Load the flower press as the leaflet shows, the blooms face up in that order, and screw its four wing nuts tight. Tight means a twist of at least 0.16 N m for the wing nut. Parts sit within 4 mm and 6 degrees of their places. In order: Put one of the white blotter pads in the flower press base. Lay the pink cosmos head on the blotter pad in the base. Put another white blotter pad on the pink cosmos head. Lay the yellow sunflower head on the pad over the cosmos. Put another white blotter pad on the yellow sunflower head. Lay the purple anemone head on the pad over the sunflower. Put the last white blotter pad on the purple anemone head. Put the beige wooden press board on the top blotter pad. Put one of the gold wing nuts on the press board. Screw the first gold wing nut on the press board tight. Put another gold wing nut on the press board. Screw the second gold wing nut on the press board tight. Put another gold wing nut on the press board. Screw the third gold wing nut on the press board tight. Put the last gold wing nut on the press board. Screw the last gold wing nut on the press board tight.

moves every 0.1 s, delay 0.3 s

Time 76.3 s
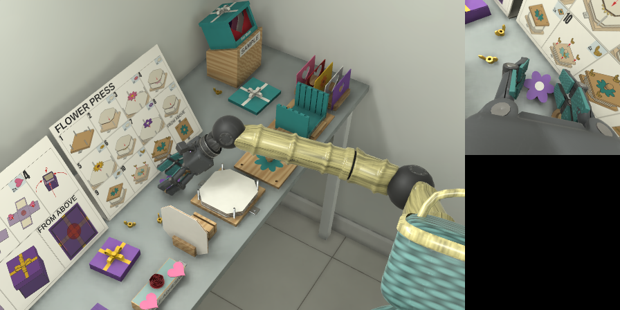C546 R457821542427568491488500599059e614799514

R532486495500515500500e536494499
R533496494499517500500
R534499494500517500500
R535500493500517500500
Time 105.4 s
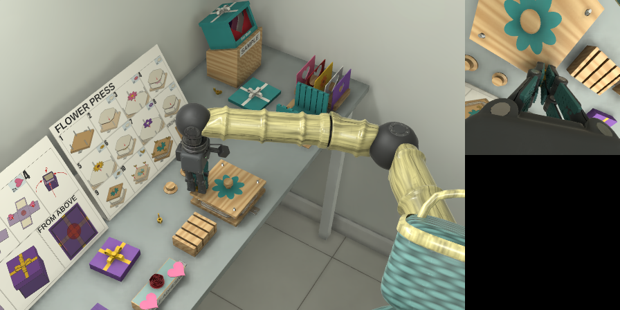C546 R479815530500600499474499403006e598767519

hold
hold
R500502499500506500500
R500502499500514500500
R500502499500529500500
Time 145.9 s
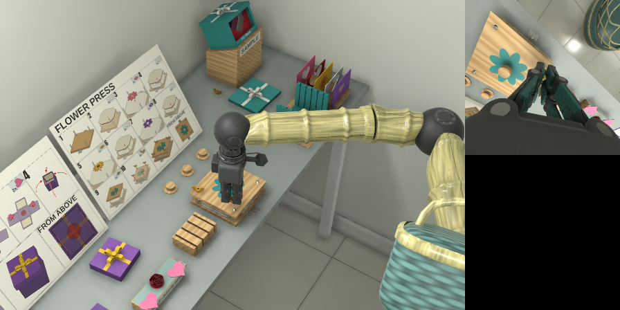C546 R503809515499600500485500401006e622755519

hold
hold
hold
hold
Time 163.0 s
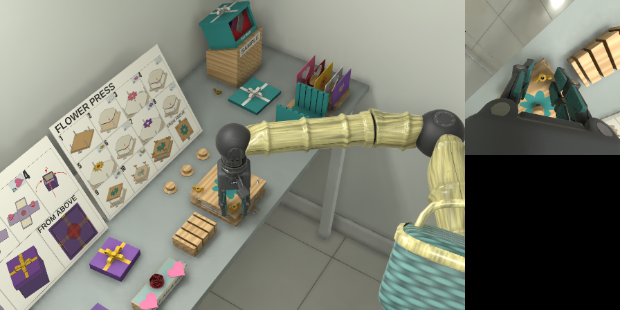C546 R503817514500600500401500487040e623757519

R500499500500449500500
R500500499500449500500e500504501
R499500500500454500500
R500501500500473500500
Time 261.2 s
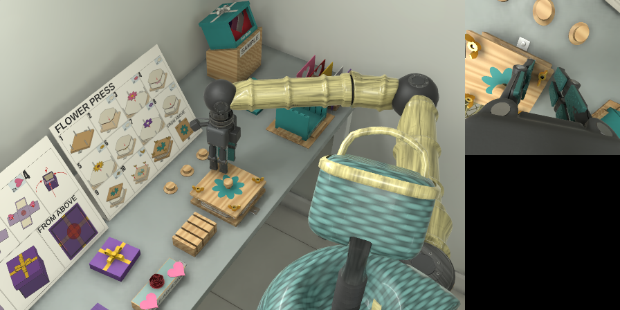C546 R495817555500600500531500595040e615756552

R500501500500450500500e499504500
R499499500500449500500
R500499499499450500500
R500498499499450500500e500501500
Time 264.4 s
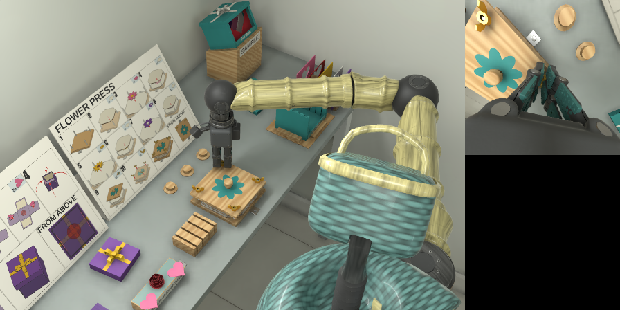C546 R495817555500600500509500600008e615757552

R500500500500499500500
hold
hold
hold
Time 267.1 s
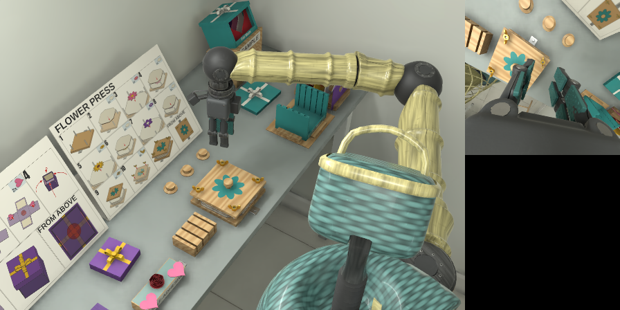C546 R495792555500600499525501597040e614746551

hold
hold
hold
hold
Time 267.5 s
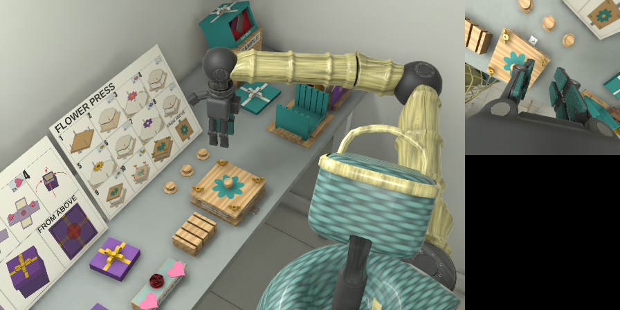C546 R495792555500600499525501597040e614746551

hold
hold
hold
hold
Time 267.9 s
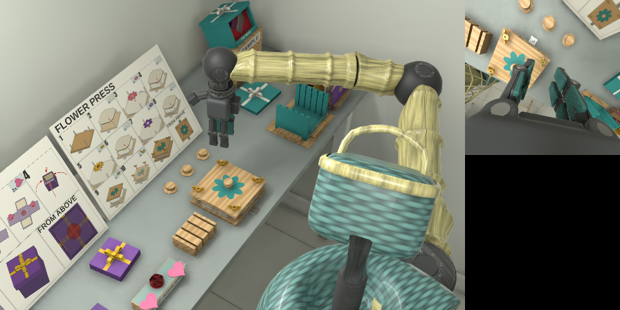C546 R495792555500600499525501597040e614746551

done
